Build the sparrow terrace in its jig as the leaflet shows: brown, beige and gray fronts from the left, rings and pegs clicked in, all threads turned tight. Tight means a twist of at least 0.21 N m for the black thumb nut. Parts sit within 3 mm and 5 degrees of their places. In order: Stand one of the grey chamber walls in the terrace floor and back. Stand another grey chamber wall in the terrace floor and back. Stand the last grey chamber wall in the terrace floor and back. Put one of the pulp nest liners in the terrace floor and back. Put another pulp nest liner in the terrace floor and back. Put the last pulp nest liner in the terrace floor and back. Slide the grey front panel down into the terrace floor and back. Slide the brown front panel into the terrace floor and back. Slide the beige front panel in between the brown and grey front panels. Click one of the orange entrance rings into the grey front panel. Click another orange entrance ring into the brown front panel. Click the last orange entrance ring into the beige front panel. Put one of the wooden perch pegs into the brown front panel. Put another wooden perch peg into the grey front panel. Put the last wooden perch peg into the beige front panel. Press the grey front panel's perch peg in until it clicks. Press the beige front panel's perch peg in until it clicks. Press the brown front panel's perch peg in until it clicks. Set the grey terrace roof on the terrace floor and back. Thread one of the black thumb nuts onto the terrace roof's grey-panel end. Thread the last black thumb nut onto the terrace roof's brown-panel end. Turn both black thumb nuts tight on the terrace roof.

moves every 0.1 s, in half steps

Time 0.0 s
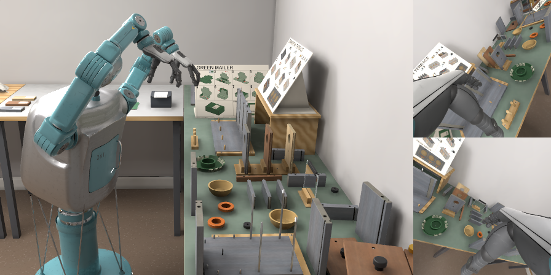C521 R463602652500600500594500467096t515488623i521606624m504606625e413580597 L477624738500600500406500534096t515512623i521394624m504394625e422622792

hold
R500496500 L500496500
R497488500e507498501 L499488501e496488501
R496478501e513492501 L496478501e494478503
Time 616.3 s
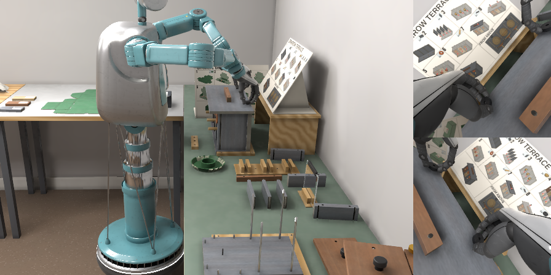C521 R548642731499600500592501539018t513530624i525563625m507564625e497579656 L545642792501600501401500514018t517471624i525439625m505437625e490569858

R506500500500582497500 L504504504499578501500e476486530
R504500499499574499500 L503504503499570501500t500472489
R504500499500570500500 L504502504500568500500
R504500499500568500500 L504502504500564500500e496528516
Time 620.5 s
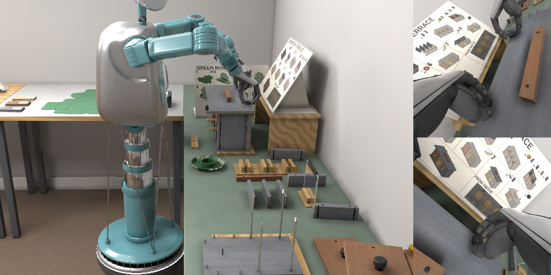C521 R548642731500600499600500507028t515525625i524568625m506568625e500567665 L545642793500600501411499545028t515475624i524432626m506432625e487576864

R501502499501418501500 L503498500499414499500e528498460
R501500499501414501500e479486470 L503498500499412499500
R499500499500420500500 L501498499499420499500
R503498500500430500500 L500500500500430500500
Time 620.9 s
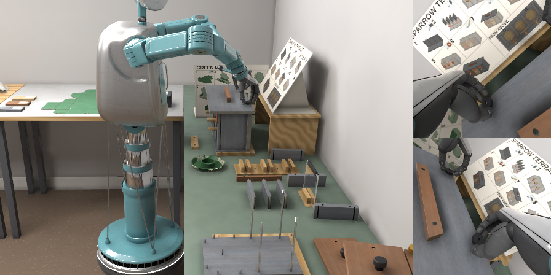C521 R548642731499600499579501562028t515525625i524568625m506568625e495565658 L546642793500600500401500486029t515475624i524432626m506432625e493576855

R503500503500436500500e501540484 L500502500500436500500
R501500501500434500500e503576477 L501502499500434500500
R499502499500428500500e507592487 L501500499500428500500e527506439
R499502499500420500500e513592507 L500500500501422499500
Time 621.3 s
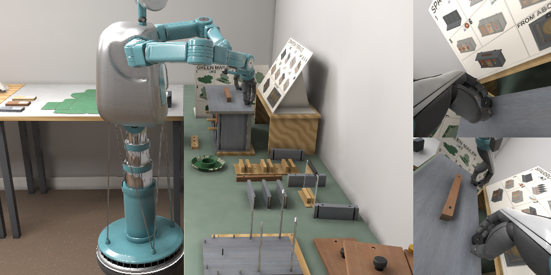C521 R548642731500600499547501588028t515525625i524568625m506568625e496578655 L546642793500600500416500447029t515475624i524432626m506432625e499578844

R500500500500412500500e524578533 L500500500501414499500e521502425
R500502500500398500500 L500502500500402500500t500499500e520502421
R501500501500396500500 L500500500500400500500e517500418
R500498503500410500500 L500498500500412500500e510496431
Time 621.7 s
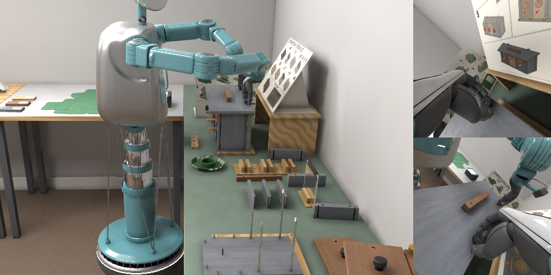C521 R549642731500600500474500597028t515525625i524568625m506568625e502590666 L546642793500600500475500403028t515475624i524432626m506432625e503578828

R499498501500438500500 L500498500500438500500e503494455
R497498500500470500500 L500498500501470499500
hold
R501500499
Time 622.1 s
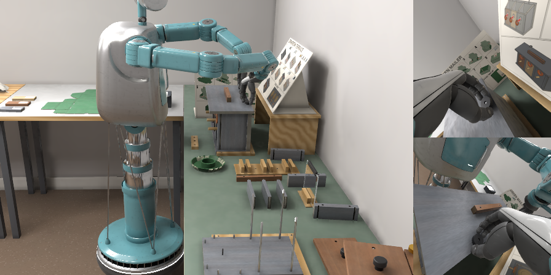C521 R548642731499600500448499585028t515525625i524568625m506568625e505590675 L546642793500600501503501400028t515475624i524432626m506432625e503578822

hold
Rt500504500i500498500m500498500 Lt500499500i500504500m500502500
Rt500506500i500495500m500495500 Lt500496500i500506500m500505500
R500502500t500506500m500495500 L500502500i500507500
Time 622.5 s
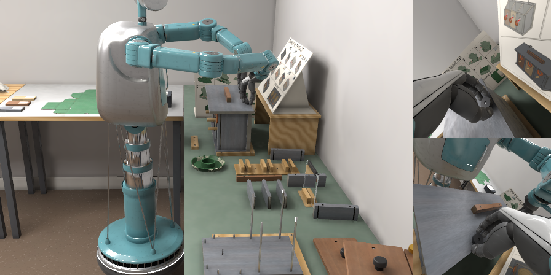C521 R548642731500600500448500585024t515527625i524566625m506566625e506590675 L546642793500600501503501400025t515474624i524435626m506434625e503578822

Rt500502500i500499500m500499500 Lt500501500i499507500m500505500
Rt501512497i499496499m500496498 Lt500496499i499503499m500502499
Rt502523492i498491497m499491496 Lt502484496i498507497m500507497
Rt503531487i498486495m499486494 Lt503472491i498512495m500511495
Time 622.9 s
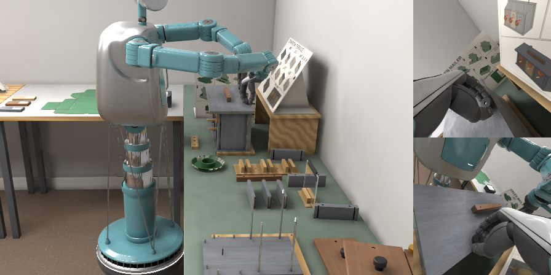C521 R548642731500600500448500585022t515529625i524565625m507565625e506590675 L546642793500600501503501400022t515474624i524438626m506436626e503578822

Lt502476492i498511496m500510495
Rt503529488i498484495m500485494 Lt501480494i498510497m500509496
Lm499510496
R499502501500502500500 L500502500499502499500
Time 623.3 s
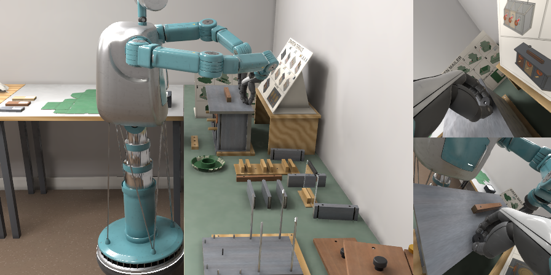C521 R548642731500600500448500585019t515530624i524564625m506564625e506590675 L546642793500600501503501400019t516472624i524438625m506436625e503578822

R500502500500524500500 L500502500500524500500t501479493
R500502500499552499500 L499502501500554500500t501476492i498512496m500512495
R500502500499582499500 L499502501500582500500t501474490i498513495m500513494e489470557
R500502500500600500500 L500502503500600503500t502472489i498514495
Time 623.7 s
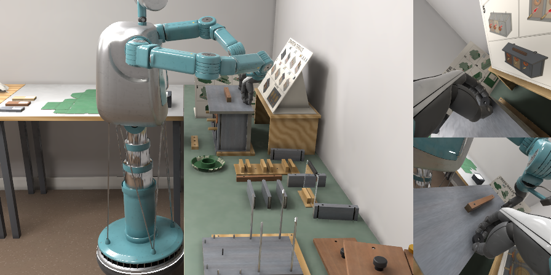C521 R548642731500600499471501596019t514530624i525564625m507564625e502590665 L546642792501600501477501403019t516471624i524438625m506436625e502574828

R501502499501600499500e463462432 L500502503500600503500t501472489
R503502500501590499500 L500502503500590500500
R503502500500584500500 L500502503500582500500
R503502500500578500500e493478490 L501502504501578501500e473488564
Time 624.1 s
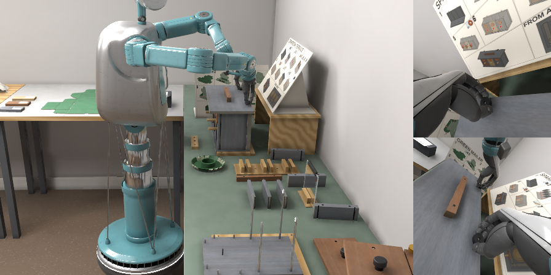C521 R548642731500600499545501589019t514530624i525564625m507564625e495582654 L546642792501600500416501445018t516471624i524438625m506436625e498570843

R501502501500576500500t505530488i497486495m499486494 L501502504501576501500
R503502500500576500500 L501502504500576500500
R503502500500584500500 L501502504499582501500e466500562
R503502500499592499500 L501502504499590501500
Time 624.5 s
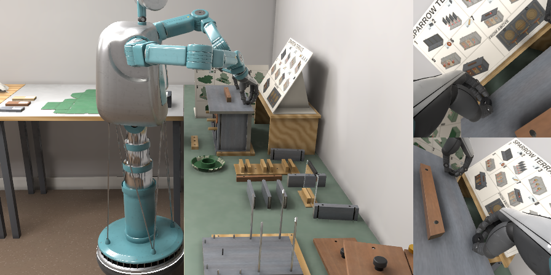C521 R548643731499600500585501552019t514530624i524564625m506564625e496579654 L545642792500600500400500499018t516471624i524438625m506436625e492569855

R504500499500590497500e525498542 L503502506500588500500e467494544
R504500499500580497500 L503502506500578500500
R504500499500574500500t506530488 L503502506501572501500e487488513
R504500499499570501500 L504502504500568500500
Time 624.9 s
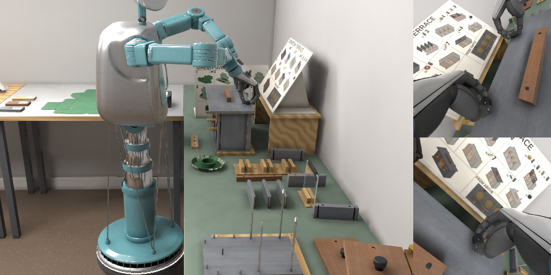C521 R548643731500600500600500496019t514530624i524563625m506564625e501580663 L545642792500600501416499555018t516470624i524438625m506436625e487568862

R504500499497568500500 L506502503500566500500t500474490m500514494e496530516
R504500499499568499500 L506502503500564500500e503560514
R504500499500568500500 L506502503500566500500e506580511
R504500499499578501500e520508568 L506502503500576500500e514590494
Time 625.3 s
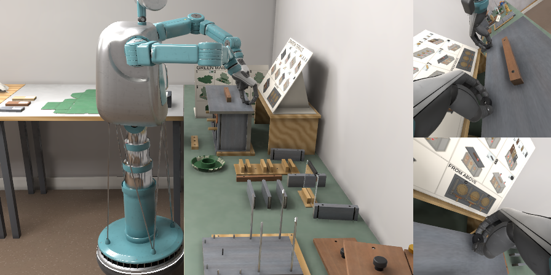C521 R548643732500600501587500450019t514530624i524563625m506564625e506581675 L545642792501600501450499587019t516471624i524438625m507436625e487578864

R504502499499590501500e520492582 L506502503499590501500e524586470
R503502497499602501500e514470593 L506502503499602501500
R503500497499610501500e508480591 L507502501500608500500
R503500497499604501500e506494585 L506502500500602500500
